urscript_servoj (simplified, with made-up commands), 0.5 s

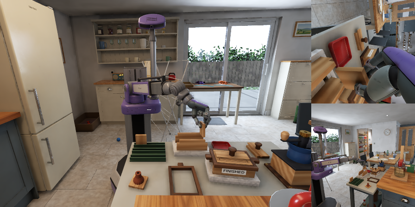R joints -26 98 109 21 -51 -83, 697 355 139, 64 -5 -77, 3 100 -4, 8, tips 15 37 122, 23 60 122, 6 58 123, -8 28 64, -17 31 56. Torso joints 579. Base. Camera 1366 69 458, -96 8 -28, 9 100 -2
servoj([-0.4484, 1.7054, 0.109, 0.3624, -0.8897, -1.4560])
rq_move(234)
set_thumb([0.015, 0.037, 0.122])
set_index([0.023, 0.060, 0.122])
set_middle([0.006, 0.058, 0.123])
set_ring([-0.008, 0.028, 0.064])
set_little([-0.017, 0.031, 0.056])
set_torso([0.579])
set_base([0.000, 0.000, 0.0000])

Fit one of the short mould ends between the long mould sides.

servoj([-0.4441, 1.6986, 0.111, 0.3790, -0.9086, -1.4540])
rq_move(255)
set_thumb([0.014, 0.049, 0.117])
set_index([0.022, 0.057, 0.121])
set_middle([0.006, 0.049, 0.120])
set_ring([-0.008, 0.029, 0.063])
set_little([-0.016, 0.031, 0.058])
